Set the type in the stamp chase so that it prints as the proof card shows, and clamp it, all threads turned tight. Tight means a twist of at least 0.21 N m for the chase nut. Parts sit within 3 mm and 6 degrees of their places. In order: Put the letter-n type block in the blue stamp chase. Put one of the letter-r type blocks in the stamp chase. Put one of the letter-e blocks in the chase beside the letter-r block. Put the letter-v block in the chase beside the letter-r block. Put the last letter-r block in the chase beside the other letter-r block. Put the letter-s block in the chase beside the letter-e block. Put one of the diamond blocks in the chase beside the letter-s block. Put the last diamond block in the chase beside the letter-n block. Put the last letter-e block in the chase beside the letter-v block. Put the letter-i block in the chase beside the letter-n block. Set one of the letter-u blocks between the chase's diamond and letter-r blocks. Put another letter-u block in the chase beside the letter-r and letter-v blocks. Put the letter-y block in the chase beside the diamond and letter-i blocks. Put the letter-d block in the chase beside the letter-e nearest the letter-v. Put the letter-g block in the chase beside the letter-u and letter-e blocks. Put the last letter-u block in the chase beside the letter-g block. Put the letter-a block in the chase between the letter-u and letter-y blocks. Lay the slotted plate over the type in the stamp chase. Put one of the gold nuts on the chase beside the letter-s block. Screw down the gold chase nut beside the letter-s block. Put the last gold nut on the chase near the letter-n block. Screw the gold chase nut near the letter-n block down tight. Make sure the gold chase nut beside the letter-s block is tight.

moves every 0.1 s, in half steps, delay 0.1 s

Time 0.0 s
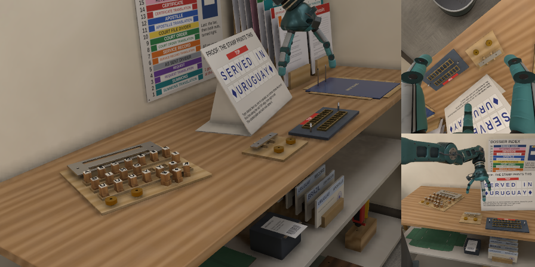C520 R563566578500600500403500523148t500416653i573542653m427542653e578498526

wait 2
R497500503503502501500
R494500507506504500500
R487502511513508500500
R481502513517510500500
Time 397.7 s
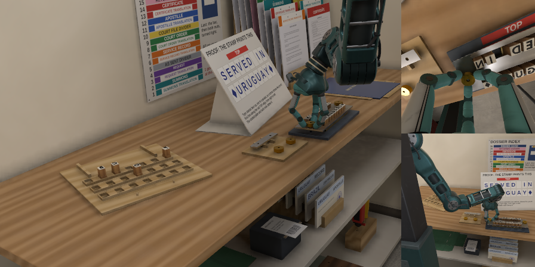C520 R572613590500600500599500512027t500478651i519511651m482511651e584556527

hold
hold
Rt500501502i499499502m502499502
hold
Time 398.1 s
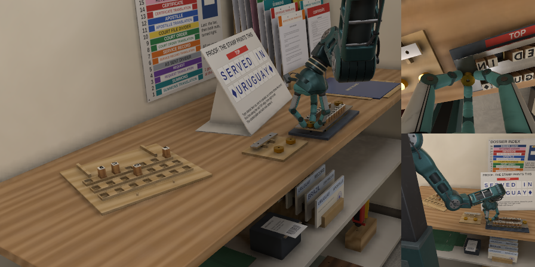C520 R572613590500600500599500515026t500479651i519511651m482511651e584556527

Rt500502501m502499501
Rt500499500i496498500m504497500
Rt500505498i494496497m507496497
Rt500515493i482490490m518490490
Rt500524488i472484481m528484481
Rt500525486i470483478m530483478
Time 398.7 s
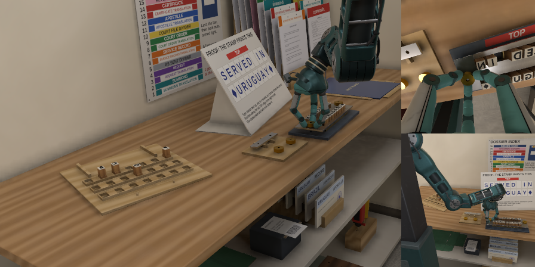C520 R572613590500600500599500515022t500480652i517510652m484509652e584556527

Ri471483479
hold
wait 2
R497502499500514500500
R498502501500538500500
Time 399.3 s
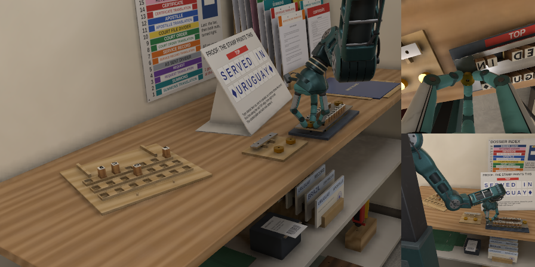C520 R572613590500600500599500514020t500481652i516509652m485509652e584556527

R498502501500556500500
R498502501500564500500
R498500501500552500500
R498500501500528500500
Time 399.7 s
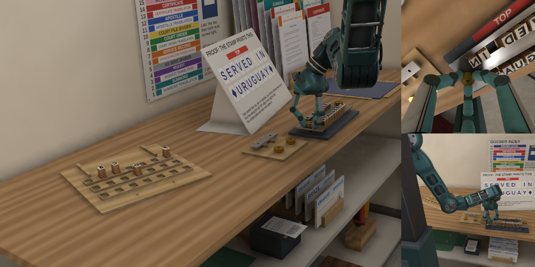C520 R572613590500600500596500474020t500481652i516509652m485509652e583559520

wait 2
Rt500522488i474485482m526485482
Rt500516493i481489489m519489489
Rt500511495i487493493m514492493
R500502500500498500500t500508496i490495495m510494495
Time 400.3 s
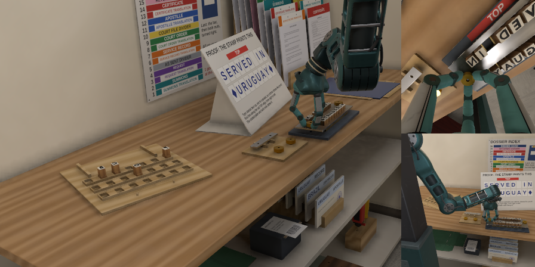C520 R572613590500600500595500470021t500481652i516509652m485509652e583559520

R500502500500476500500t500506498i493496497m507496497
R501502502500452500500t500505499i495497498m505497498
R499502503500440500500t500502500i499500500m501500500
R498502501500442500500t500501500i500501500m500501500
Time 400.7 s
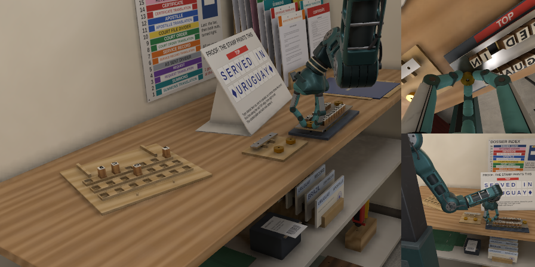C520 R572613591500600500600500492022t500480653i517510652m484509652e584558523

R499502498500462500500
R500504500499484498500
R502504499
hold
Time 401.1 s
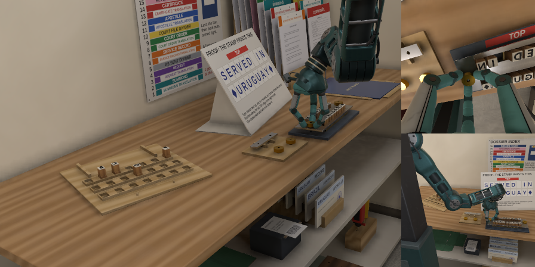C520 R572613591500600500599500515025t500480653i518511652m483510652e584556527

Rt500503498i495498498m505498498
Rt500511495i486492493m514492493
Rt500519490i476486485m525487485
R502502499t500525487i470483479m531483479
R502502499500504500500t500524487m530483479
R502502499500526500500m530484479
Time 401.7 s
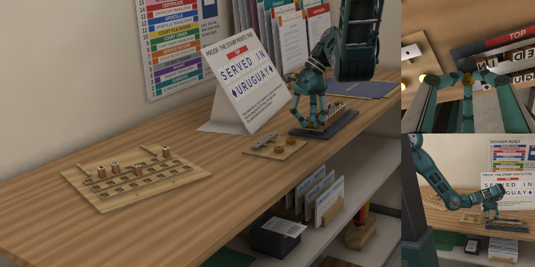C520 R572613591500600500599500515020t500482651i516509651m484509652e584556527

R502502499500548500500i471484480m530484479
R501500497500562500500i471484480m530484479
R501500497500560500500
R499500498501540502500
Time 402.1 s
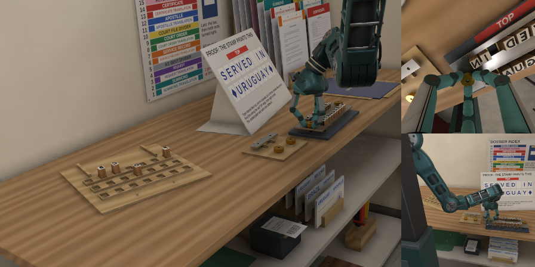C520 R572613591500600499598500482020t500481652i515509651m485509651e583558523

R498502501t500525486i472485481m529485480
hold
hold
R498502501500518500500
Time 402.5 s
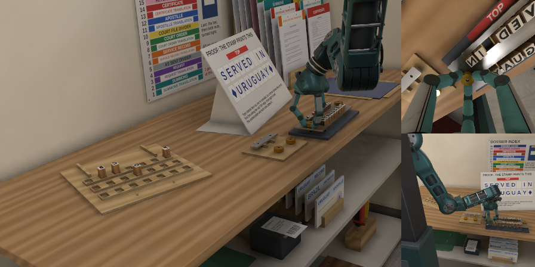C520 R573613590499600500596501471020t500480652i515509651m486508651e583559520

R498502501500530500500
R498502501499524498500
hold
hold
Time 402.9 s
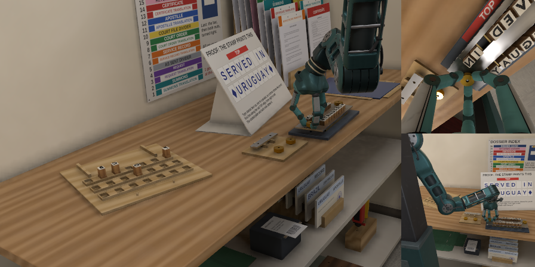C520 R572613591500600500591500459020t500481652i515508651m484509652e583560518

R499502498501490502500t500522488i476487484m527485482
R499502498501478502500t500516492i483491490m520489488
R497502499501484502500t500512495i489495495m514493493
R497502499500490500500t500510496i492497497m510495495
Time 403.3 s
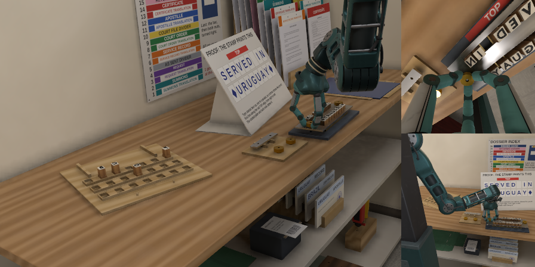C520 R573613590500600500595500469020t500480652i515509651m485509652e583560519

R497502499500474500500t500508497i495498498m507497497
R498502501500452500500t500506498i496499499m505498498
R498502501498438501500t500505498i497499499m503498499
R500502500498440501500t500501500i499500500m500501500
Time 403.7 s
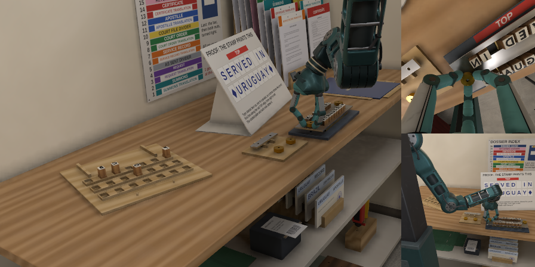C520 R572613591500600501600500491023t500480652i517510652m484509652e583558522

R499502498500460500500
Rm501500500
hold
hold
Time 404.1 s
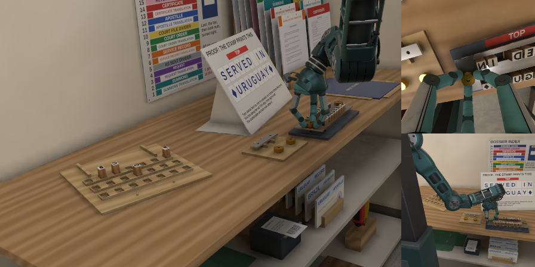C520 R572613590499600501599500515024t500479653i518510653m483510652e584556527

Rt500507497i492496496m508496496
Rt500516492i481490489m519490489
Rt500524487i471484481m528484481
R500502500499504498500t500524486i470483479m530483479
R501500502499526498500i470483479m529484480
R501500502500548500500t500523487i470484480
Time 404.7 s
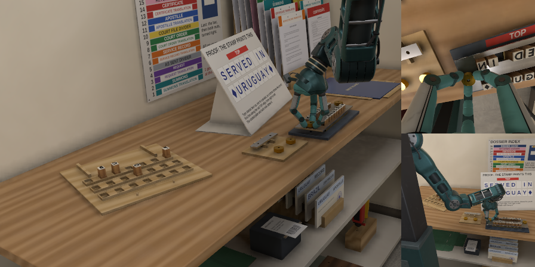C520 R572613590500600500599500512020t500482651i517510652m485509651e583557526

R503500501501560502500m528484480
R503500501501560502500
R503500501500540500500
hold
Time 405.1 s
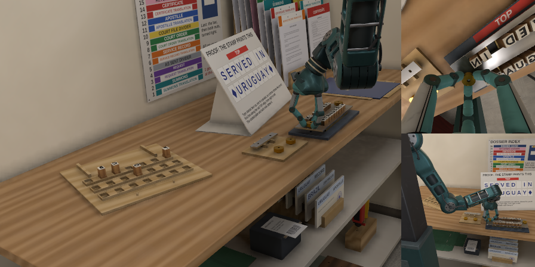C520 R572613590500600500597500477020t500482651i517510652m485509651e583559521

hold
Ri470484479m529485480
Rt500521489i473485482m526487483
Rt500515493i480489489m519491490
Rt500510496i485493493m514494494
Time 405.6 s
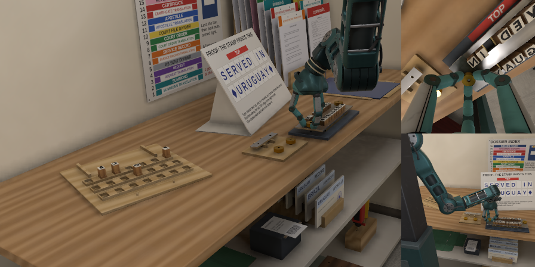C520 R572613590500600500596500470021t500481652i517510652m485509652e583559519

Rt500507497i489495495m510497496
R503502501500498500500t500505498i491497497m508498497
R503502501500476500500t500504499i493498498m506499498
R503502501500452500500t500501500i498500500m502500500
R503502501500440500500t500500499i499500500m500501500
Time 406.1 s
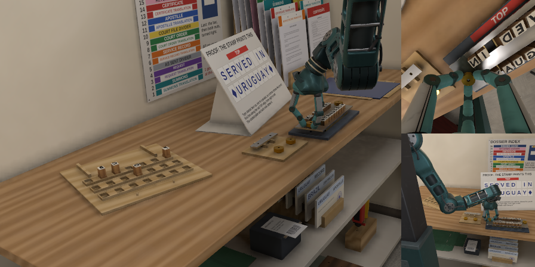C520 R572613590500600500598500481023t500480652i517510652m484509652e583559521

R501502502500440500500m501500500
R501502502498460501500t500501500m501500500
R498502501
hold
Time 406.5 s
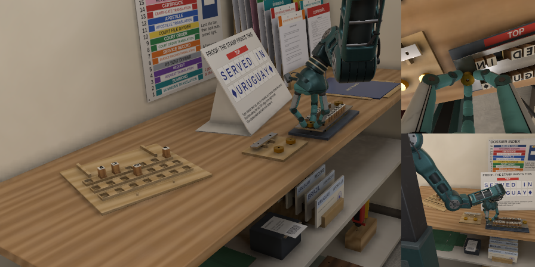C520 R572613591500600500599500514024t500479653i517510652m483510652e584556527

R499502498500498500500
hold
Rt500504498i496499498m504498498
Rt500512495i486493493m514493493
Rt500520490i476487485m524487485
Rt500525486i470483479m530484479
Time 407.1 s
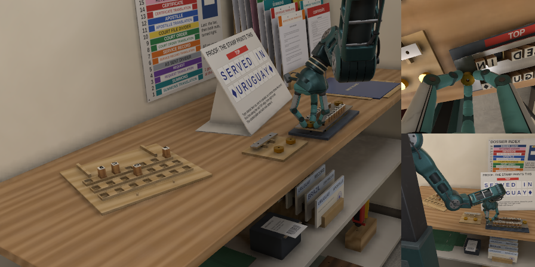C520 R572613591500600500599500514022t500480652i517510652m484509652e584556527

R497502499500504500500t500525486i470484479m529484479
R497502499500524500500i471484479
R497502499500548500500
R498502501500560500500i471484480
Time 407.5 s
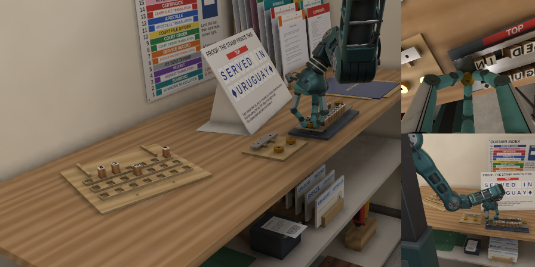C520 R573613590499600500600501503020t500481652i516509651m485508651e584557526

R498502501500560500500
R499500503501540497500
hold
R503502503500506500500
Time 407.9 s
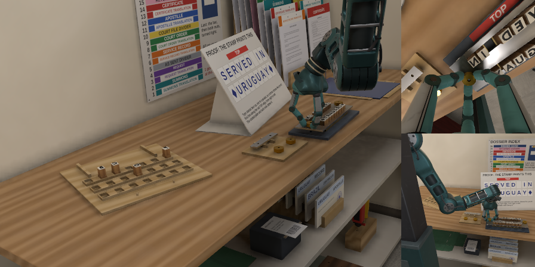C520 R572613590500600500596500471020t500483651i518510652m486508651e583559520

Rt500522487i469483479m528485480
Ri469483479m528485480
R503502503500506500500i469483479m528485480
R505502502500518500500i469483478m528486480
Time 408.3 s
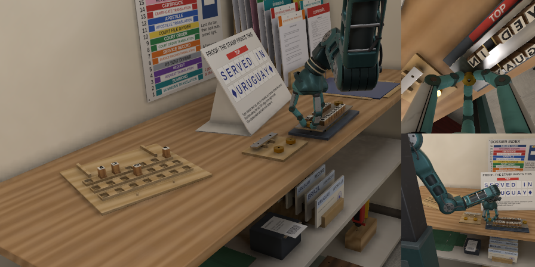C520 R572613590500600500596500471020t500483651i518510652m485508651e583559520

R505502502500530500500i469483478m529486480
R504502500500526500500i469483478m529486480
Ri469484479m529486480
Ri470484480m531485480
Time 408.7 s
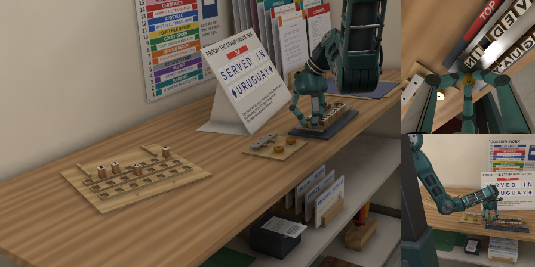C520 R572613591500600500591500458020t500483651i516509651m484509652e583560518

Ri471485480m531485480
R499500498500500500500i471485480m531485479
Ri471485480m531485479
Rt500521488i470485479m532485479
Ri470485479m532485479
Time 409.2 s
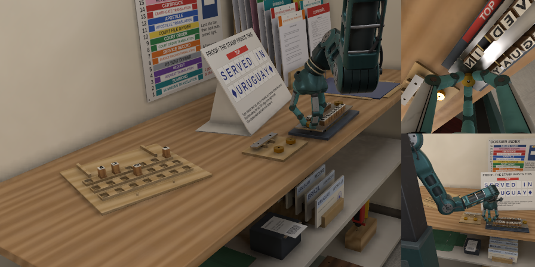C520 R572613591500600500591500458020t500483651i516509651m483510652e583560518

R500500500500500500500i470486479m532485479
Ri470486479m532485479
Ri470486479m532486479
Ri470486479m532486479
Rt500520489i471487481m530486480
R501500497500498500500t500510495i485493492m516493492
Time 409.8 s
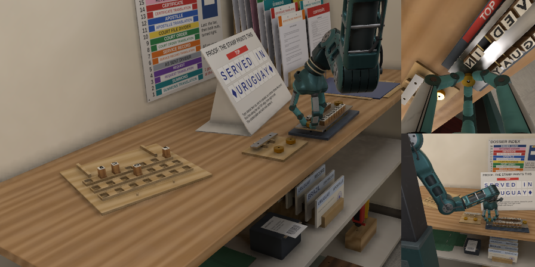C520 R572613591500600500591500459020t500483651i516509651m483510652e583560518

R501500497500492500500t500499500i499500500m501500500
R503502497500484500500i501500500m499500500
R503502497500480500500t500499500i501501500m499501500
R501502497500482500500t500499500i501501500m498501500
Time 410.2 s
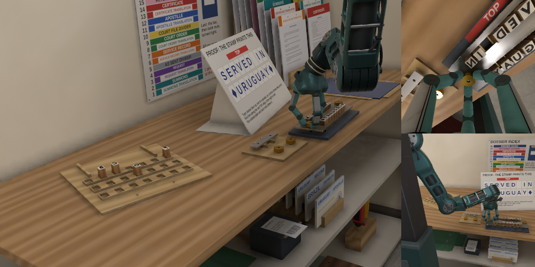C520 R572613591500600500594500466024t500480652i517510652m482510652e583560519

R501502497500488500500t500498499i502501499m497502500
R501502497500490500500t500498499i503502499m496502500
R500502500500488500500t500498499
R500500500500486500500i502501500m496502501
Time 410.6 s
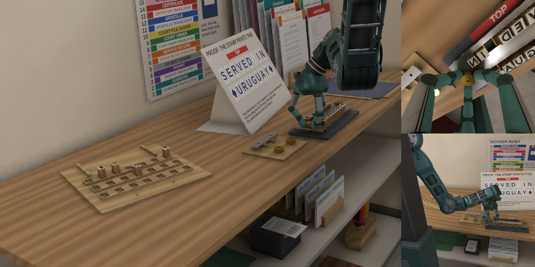C520 R572613590500600500597500475029t500477651i520511651m481511651e583559520

R500498500500484500500t500501500
R501494502500486500500t500501500m497502501
R501488502i500500501
R500480500t500499501
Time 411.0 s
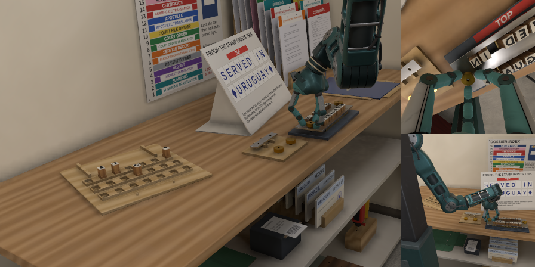C520 R572612591500600500599500485032t500478651i521512651m477513652e583558522

R500472500i500500501m501500500
R505466507500504500500t500498501i501500500
R511460519500508500500t500498501i501501500
R525456540500516500500
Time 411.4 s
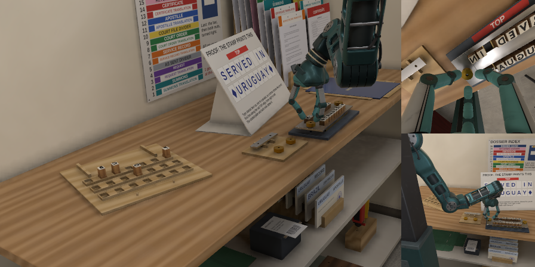C520 R573606591500600500599500483033t500476652i521512652m478513652e584558523

R539456560500526500500t500498500
R545460569500534500500t500499500
R544464567500536500500
R543468563500536500500
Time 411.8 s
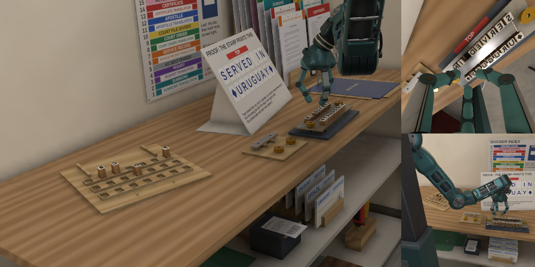C520 R582596605500600500592500461035t500474652i522513652m478513652e588552534

R540472562500536500500
R539472560502536499500
R540472562502536499500
R541472564502536499500
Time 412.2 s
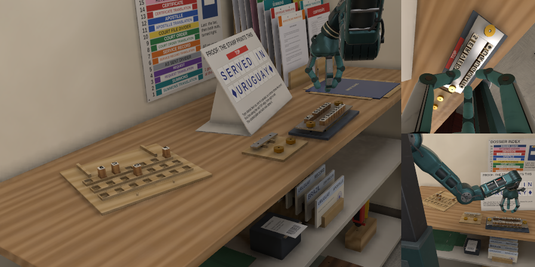C520 R590591616499600500581500441035t500474652i522513652m478513652e591547541

R544472567502534499500
R544474567502532499500
R543478565500528500500
R535490553500520500500
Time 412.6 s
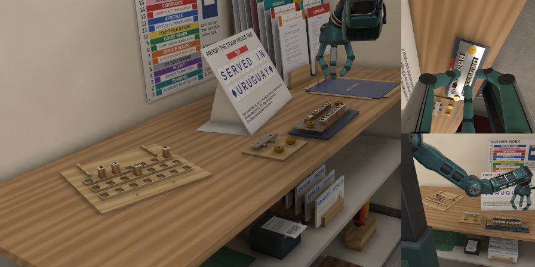C520 R599586630499600500565500424035t500474652i522513652m478513652e595537551

R525504538502512499500
R514510520501506497500
R505506509
hold
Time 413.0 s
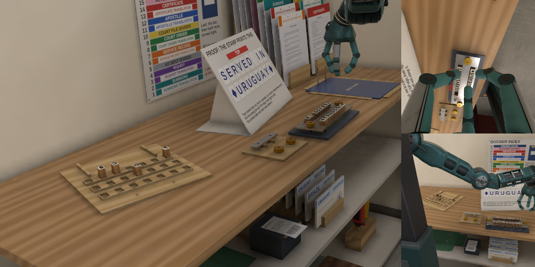C520 R604586637500600499558499418035t500474652i522513652m478513652e598527559

R497500499502500499500
hold
R500500500
hold
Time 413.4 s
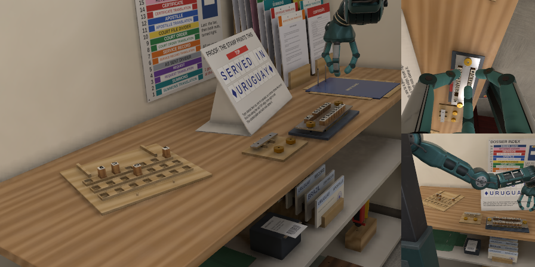C520 R604586637500600500558500418035t500474652i522513652m478513652e598528558

hold
R500504500
R499516498e500518500
R499534498e500536500
R500550500e500546500
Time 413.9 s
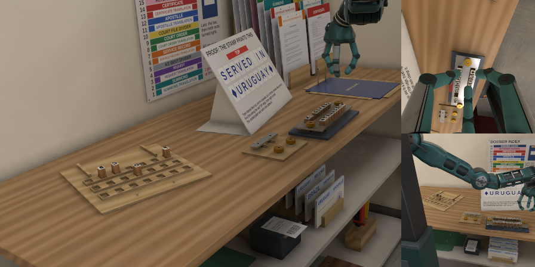C520 R604588637500600500558500418035t500474652i522513652m478513652e598529558

R501552502e500544500
R500548500e500544500
R500544500e500542500
R500540500e500542500
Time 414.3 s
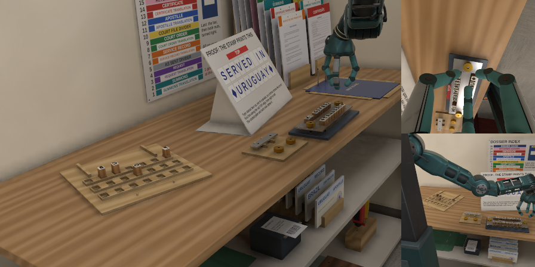C520 R604598637500600500558500418035t500474652i522513652m478513652e598538558

R500536500e500544500
R500528500e500542500
hold
hold
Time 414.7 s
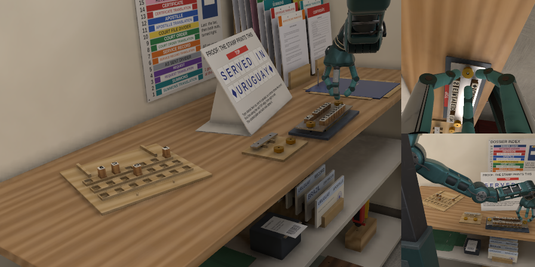C520 R604607637500600500558500418035t500474652i522513652m478513652e598548558

hold
hold
hold
R499510498
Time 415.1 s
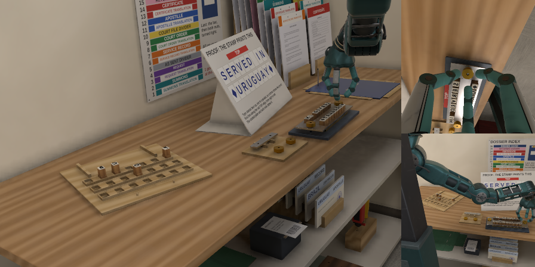C520 R604606637500600500558500418035t500474652i522513652m478513652e598548558

R501520497
R501524497
R502522499
R500518500
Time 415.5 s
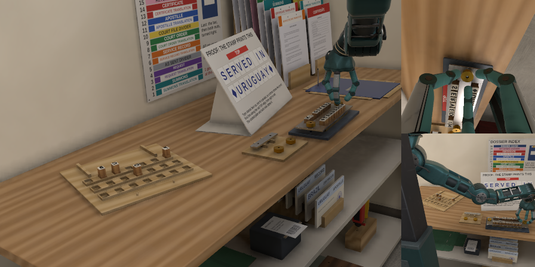C520 R604610636500600500558500418035t500474652i522513652m478513652e598548558

R500514500
R498508501
hold
R500502500501500502500
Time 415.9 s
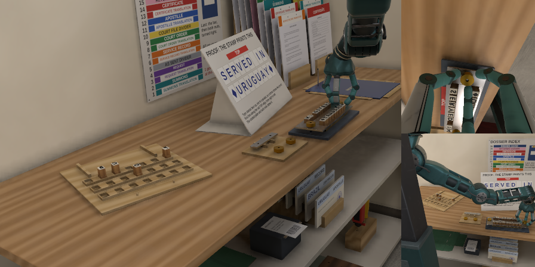C520 R604613636500600500558500418035t500474652i522513652m478513652e598548558

hold
hold
hold
Rt500504500i497498500m504498500
hold
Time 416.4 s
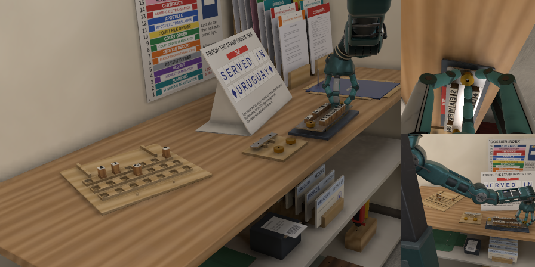C520 R604613636499600500558500418034t500474652i522513652m478513652e598548558

Rt500505500
Rt500504500i497498500m504498500
Rt500499500i497498500
Rt500499500m504498500
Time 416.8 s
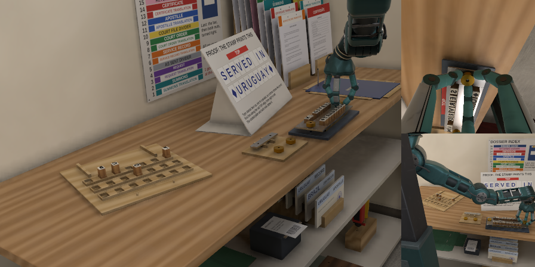C520 R604613636499600500558501418026t500479653i518511652m482510652e598548558

Ri497498500m499500500
Rt500505498i495497498m505497498
Rt500515493i483490490m517490490
Rt500524488i474485482m528484481
Rt500525487i472484480m529483479
hold
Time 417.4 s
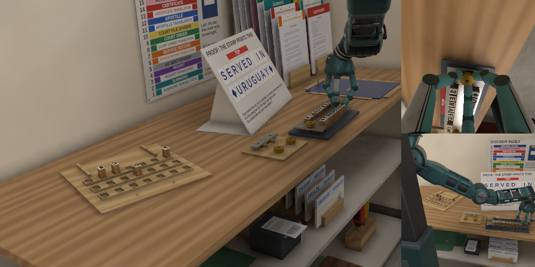C520 R604613636499600500558500418020t500480652i515509651m485509651e598548558

hold
R498500501499522498500
R498500501499546498500
R500500500500556500500
R501500502500554500500
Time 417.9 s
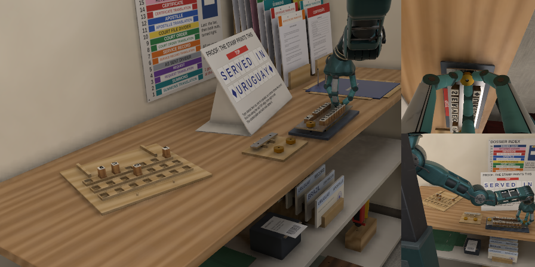C520 R604613636500600500545500411020t500480652i515508651m485509651e597551556

R501500502500534500500
hold
R501500504500504500500
hold
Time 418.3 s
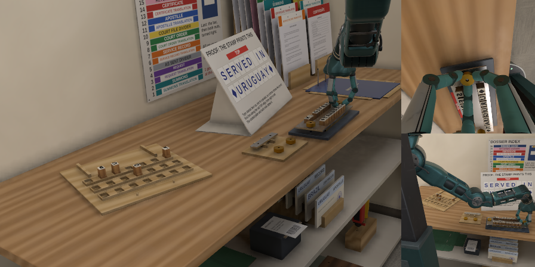C520 R604613636499600500523501403020t500480652i515509651m485509651e594554554

Rt500522489i475486483m525485483
Rt500516493i482490490m518489490
Rt500511495i488493493m512493493
Rt500508497i491495496m509495496
R503500501499498498500t500506498i494496497m506496497
R503500501499476498500t500500501i501501500m499501500
R503500501500454500500
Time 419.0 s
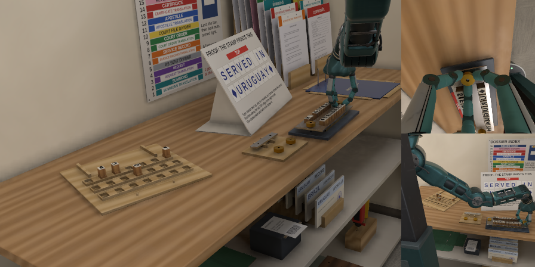C520 R604613636499600500523500403022t500479652i516509652m484509652e594554554

R503502501500440500500
R502502499500440500500i499500500
R499502498500462500500
hold
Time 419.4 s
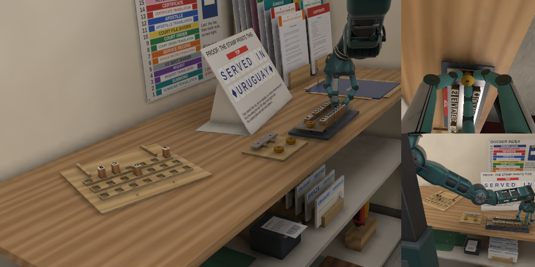C520 R604613637500600500557500418025t500479653i518510652m482510652e598548558

R499502498498498501500
Rt500500499
R499502498m502500500
Rt500503499i496498499m505498499
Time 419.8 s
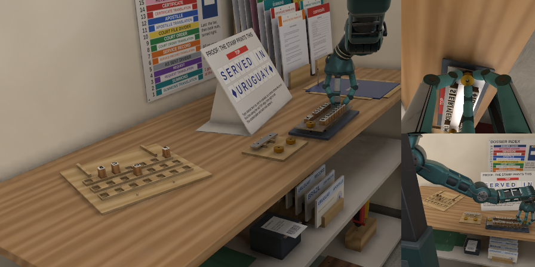C520 R604613636500600500562500422025t500479653i518510652m482510652e599546559

Rt500511496i487493494m514493494
Rt500520490i476487485m524487485
Rt500525486i470483478m530484478
R499500498500504500500i471484479m529484479
R499500498500524500500m529484479
